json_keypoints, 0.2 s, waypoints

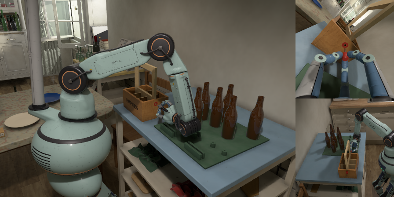R 304 -240 90, 56 82 -12, 80 -50 34, 14, tips 0 -14 146, 14 7 146, -13 7 146. Base. Camera -635 -735 596, 78 49 -39, 53 -85 1
{"arm": {"points": [237.0, -338.0, 104.1, 290.6, -231.1, 84.2, 317.8, -248.0, 95.8], "thumb": [0.0, -14.5, 145.8], "index": [13.8, 7.5, 146.0], "middle": [-13.0, 7.3, 146.1]}, "base": [0.0, 0.0, 0.000]}

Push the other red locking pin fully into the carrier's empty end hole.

{"arm": {"points": [239.2, -334.1, 103.7, 298.0, -230.4, 86.4, 315.0, -241.1, 93.6], "thumb": [0.0, -6.9, 142.3], "index": [3.5, 2.3, 140.5], "middle": [-3.1, 2.0, 140.8]}, "base": [-0.6, 0.2, 0.000]}
